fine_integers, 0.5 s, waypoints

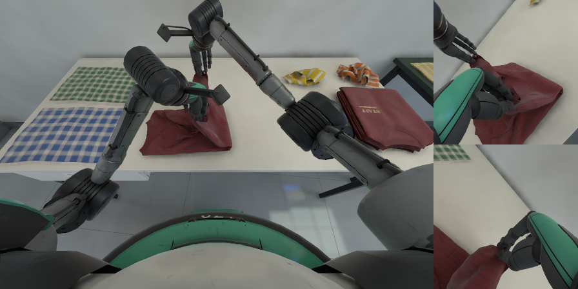R 625 68 990, 0 -1 -100, 96 29 0, 0, tips 14 36 124, 21 48 125, 8 49 126, -13 47 121, -28 49 109. L 401 51 991, -1 0 -100, -96 29 1, 0, tips 16 -44 124, 22 -57 125, 4 -53 125, -13 -50 121, -28 -52 110. Base. Head 0 54. Camera 108 0 1322, 51 0 -86, 0 -100 0
62539,6794,99045,18701,25159,-42,0,1424,3570,12417,2135,4815,12496,760,4906,12562,-1263,4702,12120,-2799,4902,10949,40148,5127,99148,18662,-25246,-92,0,1605,-4424,12421,2203,-5691,12535,423,-5287,12491,-1258,-4961,12121,-2789,-5185,10958,0,0,0,-6,9506

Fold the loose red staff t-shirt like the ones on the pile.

62556,6813,99049,18720,25144,-31,0,1932,7149,10647,1880,2893,11586,450,3900,11997,-1259,4732,12160,-2786,4937,10945,40138,5131,99146,18654,-25245,-95,0,2014,-7808,10511,1981,-3822,11715,471,-4443,12080,-1258,-4968,12120,-2784,-5191,10958,-804,10438,-11,-6,9502
